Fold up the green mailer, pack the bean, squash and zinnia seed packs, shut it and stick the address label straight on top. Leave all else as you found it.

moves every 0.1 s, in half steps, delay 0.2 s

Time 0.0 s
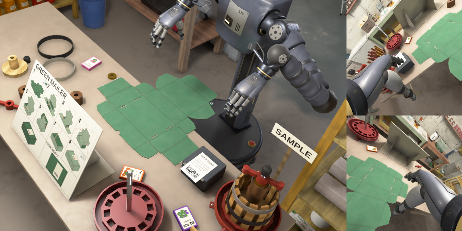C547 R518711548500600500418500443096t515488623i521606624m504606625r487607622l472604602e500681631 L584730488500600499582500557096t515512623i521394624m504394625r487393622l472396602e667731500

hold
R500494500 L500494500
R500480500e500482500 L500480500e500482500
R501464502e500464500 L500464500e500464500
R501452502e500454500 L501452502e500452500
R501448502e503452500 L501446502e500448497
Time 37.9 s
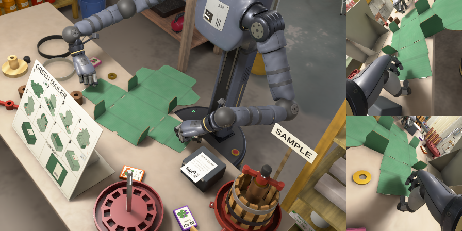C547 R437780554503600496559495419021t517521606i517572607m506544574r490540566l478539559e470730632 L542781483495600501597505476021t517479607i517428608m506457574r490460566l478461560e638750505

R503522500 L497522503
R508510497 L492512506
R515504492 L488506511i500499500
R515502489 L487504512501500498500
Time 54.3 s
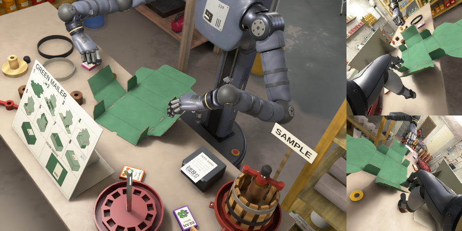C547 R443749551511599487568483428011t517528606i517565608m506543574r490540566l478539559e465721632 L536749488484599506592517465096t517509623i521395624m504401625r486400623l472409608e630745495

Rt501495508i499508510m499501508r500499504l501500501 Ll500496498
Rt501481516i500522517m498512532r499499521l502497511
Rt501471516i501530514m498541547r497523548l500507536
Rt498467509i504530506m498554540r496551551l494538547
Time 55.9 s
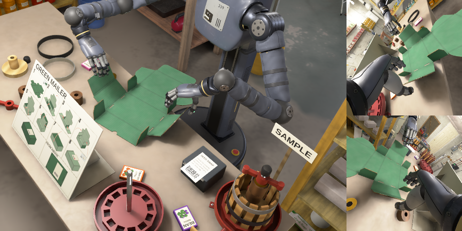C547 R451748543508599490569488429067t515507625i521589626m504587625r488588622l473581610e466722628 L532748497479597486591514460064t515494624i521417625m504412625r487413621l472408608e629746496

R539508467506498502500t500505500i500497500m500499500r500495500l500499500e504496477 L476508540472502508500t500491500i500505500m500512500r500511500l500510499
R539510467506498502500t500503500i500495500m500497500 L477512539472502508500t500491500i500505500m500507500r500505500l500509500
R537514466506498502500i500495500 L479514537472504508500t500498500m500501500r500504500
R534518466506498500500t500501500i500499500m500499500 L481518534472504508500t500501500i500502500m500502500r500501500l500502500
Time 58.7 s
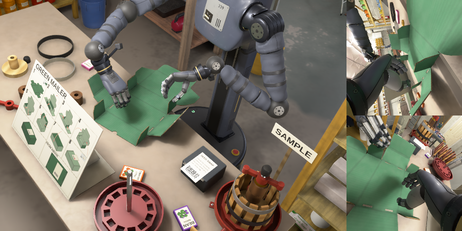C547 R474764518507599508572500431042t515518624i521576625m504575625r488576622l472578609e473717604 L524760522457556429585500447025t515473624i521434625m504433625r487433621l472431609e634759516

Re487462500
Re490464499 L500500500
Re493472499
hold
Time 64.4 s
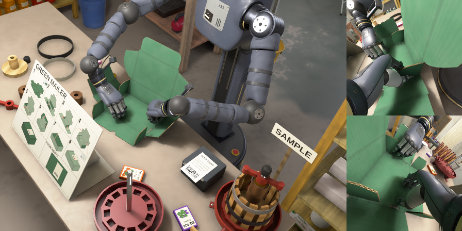C547 R471781518514599500574490433040t515519624i521574626m504574625r488575622l472577609e474717601 L516776510512597520585501447000t516458623i523447625m504445625r487452622l472450610e603750497

L511494520465500520500
L511494520466500521500e539510513
L513496519467500520500e538512517
L511498518469498518500i497516492
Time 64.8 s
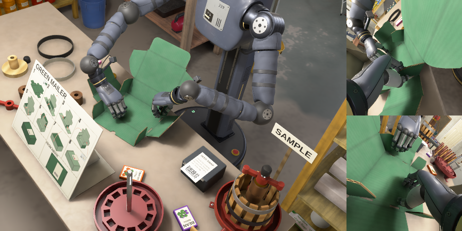C547 R471781518514599500574490433040t515519624i521574626m504574625r488575622l472577609e474717601 L518773513496600495585500447000t516458623i523447625m504445625r487452622l472450610e611751498

L507500511481500510500
L502502504493500502500
hold
hold
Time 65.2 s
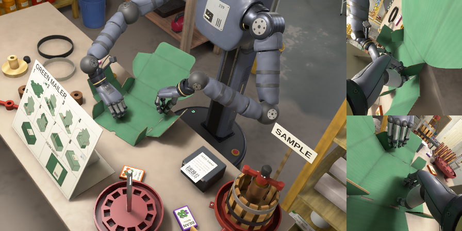C547 R471781518514599500574490433040t515519624i521574626m504574625r488575622l472577609e474717601 L519772515486596478585500447000t516459623i523447625m504446625r487452622l472450610e618752500

R499472504e484482515
R497426503500502497500e469460526
R497394500498504499500t500501500e465448528 L500504500500500500500
R502398504500506500500t499506500i500495500m500497501r500495500l500495500e471452531 L502502501
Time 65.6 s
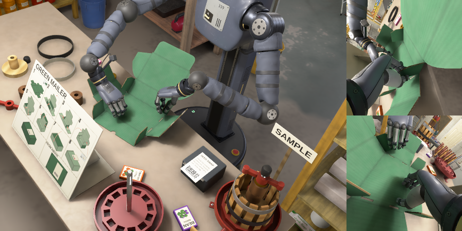C547 R471776519514599501574490433043t516516625i521574626m504574625r488575622l472577609e473715602 L519772515486596478585500447000t516459623i523447625m504446625r487452622l472450610e618752501

R503430508500518500500t499507500i500494500m500496501e471464543
R505468515503530500500t499507499i500494500m500495500r500495500l500495500e472480555
R507488519503536500500t500503499i500499499m500499499r500496500l500496500
R509490521502536501500t501510498i500495499m500497499
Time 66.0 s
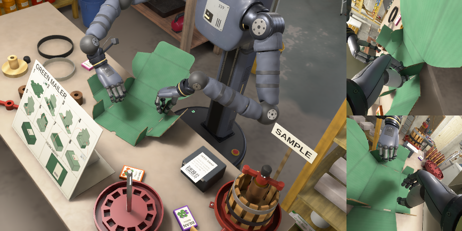C547 R471758520513599499566491426034t515521625i521569626m504571626r488571622l472572609e466705609 L519772515486596478585500447000t516459623i523447625m504446625r487452622l472450610e618752501

R511490520502536501500t500503500i500499500m500497500
R511490520503536503500t500506499i500497500m500498500 L502502501500498500500
R510492519504536501500t501514496i500492498m500495499 L501502511500488500500t504473487i496517492m501512494
R510490519503536500500t500499500i500501500m500499500 L502504523500480500500
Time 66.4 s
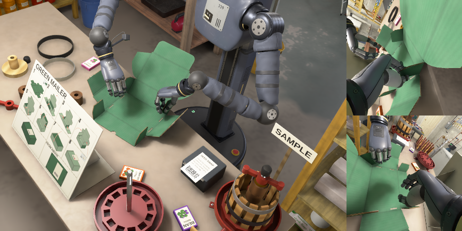C547 R473756524512599498544493410024t515528624i521566625m504568625r488567622l472569609e461702622 L519772515486596477585500447000t516459623i523447625m504446625r487452622l472450610e618753501

R510490522502538501500i500503501e491458529 L504504530501474498500
R510490522503538503500m500502501 L502504531500474497500
R511490520503536500500 L501504530498474499500
R510492519503536500500t500498501 L500504531500474500500
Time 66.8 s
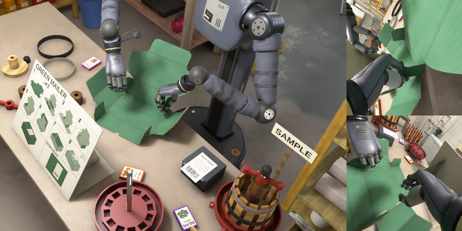C547 R475754528510599497518495402022t515529623i521566625m504566625r488567622l472569609e459695631 L520772520489596476592500461000t516459624i525448625m504446625r487452622l472450610e618756505

R510492519503538503500 L498504530501474498500
R510490519503538503500 L495504530501474498500t505472487i495517492
R510490519503536500500e499484510 L495504530498472499500
R510490519503536500500 L494504529498472499500
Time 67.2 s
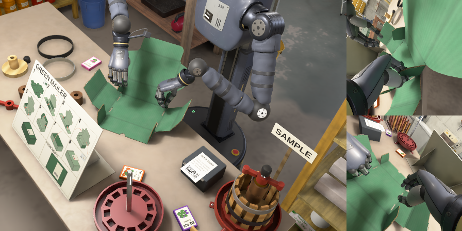C547 R477752533507600496491497400025t515527625i521567626m504567625r488567622l472569609e458688635 L520772526494596474598500479000t516460624i524449624m504446625r487452622l472450610e614761512

R510490519503538503500 L491504529500474500500t507472486i499514493
R510492519503538503500 L489504528500474500500
R510492519504538501500 L489504528501474498500
R510490519504536501500 L488504526500474497500
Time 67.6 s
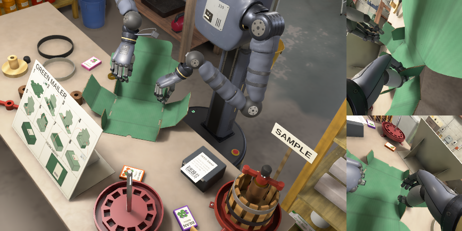C547 R479750537505600496464498407025t515527625i521567626m504567625r488567622l472569609e458686636 L518772532499596474600501498000t515459624i521448625m504446625r487452622l472450610e608765521

R510490519502536501500 L486504525498474499500i498516492
R508490518502536501500e503490481 L485504524500472500500
R510490519503536503500 L485504524500472500500i499514493
R510490519503536503500 L483504523498474499500i503511496
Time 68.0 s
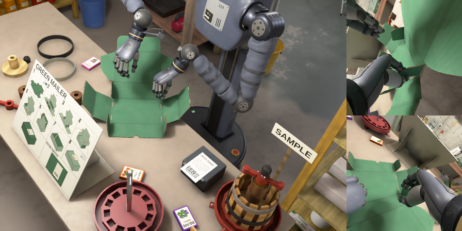C547 R482748542503600497440499420025t515527625i521567626m504567625r488567622l472569609e458686635 L516772537504596474598500517000t515459624i518448625m504446625r487452622l472450610e601768530

R510492519503538503500 L482504521498474499500
R510492519504538501500 L480504520500474500500t508472487i502513495
R511492518504536501500 L480504520501474498500t507473487i501515493
R510492516503532503500 L480504517500474497500e465492523
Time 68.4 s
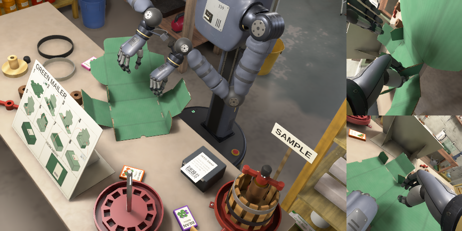C547 R484745546501600498420499440025t515527625i521567626m504567625r488567622l472569609e459684630 L512772542509596475593500536000t515459623i520447625m504446625r487452622l472450610e594769538

R505494510502520501500 L488504511498484499500i499516492e476492506
R500498503 L495504503t504473487i496517491e493496499
hold
L500504500i498516493
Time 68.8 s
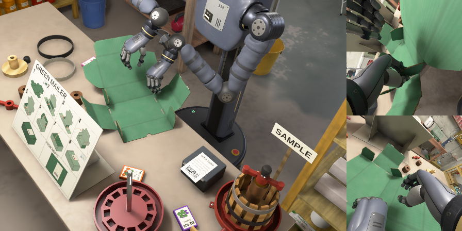C547 R485744549500600499410499457025t515527625i521567626m504567625r488567622l472569609e460684624 L509772545513596477587500549000t517459624i523448625m504446625r487452622l472450610e587768543

hold
hold
R498502499 Li497517492
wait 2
R500502500 Lt506473487i500515493
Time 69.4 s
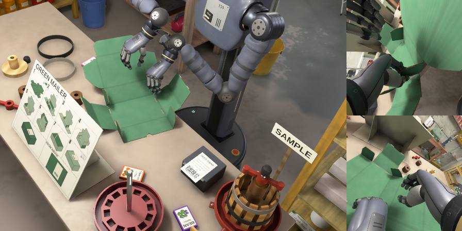C547 R485744549500600499410499457025t515527625i521567626m504567625r488567622l472569609e460684624 L509772546513596477587500549000t516459624i522447625m504446625r487452622l472450610e587768543

hold
hold
L500500500
Li498516492
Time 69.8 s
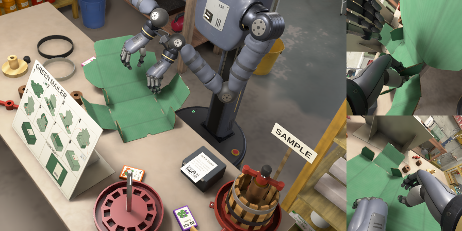C547 R485744549500600499410499457025t515527625i521567626m504567625r488567622l472569609e460684624 L509772546513596477587500549000t516459624i522447625m504446625r487452622l472450610e587768543

hold
hold
L500500500
hold
hold
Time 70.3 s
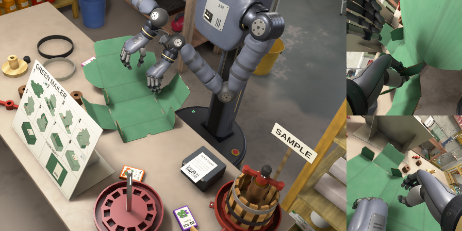C547 R485744549500600499410499457025t515527625i521567626m504567625r488567622l472569609e460684624 L509771546513596477587500549000t516459624i521447625m504446625r487452622l472450610e587768543

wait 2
Lt502486495i499508497m500506497
Lt499500500i500501500m500501500
Lt500501500i500498500m500498500r500498500l500498500
Lt500502500i500497500m500497500r500497500l500497500
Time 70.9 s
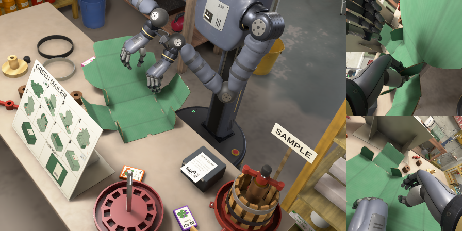C547 R485744549500600499410499457025t515527625i521567626m504567625r488567622l472569609e460684624 L509771546513596477587500549000t516459624i521447625m504446625r487452622l472450610e587768543

Lt501503500i500496500m500496500r500495500l500495500
Lt500508500i500492500m500492500r500487501l499489500
Lr500489500l500488500
Lt499505500
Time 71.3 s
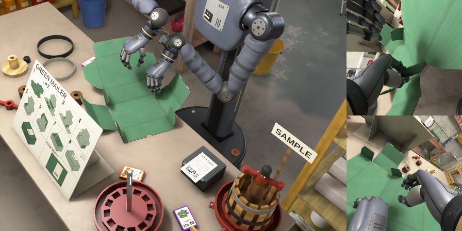C547 R485744549500600499410499457025t515527625i521567626m504567625r488567622l472569609e460684624 L509771546513596477587500549004t516462624i521444625m504443625r487449621l472447609e587768543

Lt499502500i500498500r500495500l501495500
Lr500497500
R496498502496498502500 L500478497t500503500i500497500m500497500r500496500l500497500e483492483
R491496508488492508500 L498438496t500503500
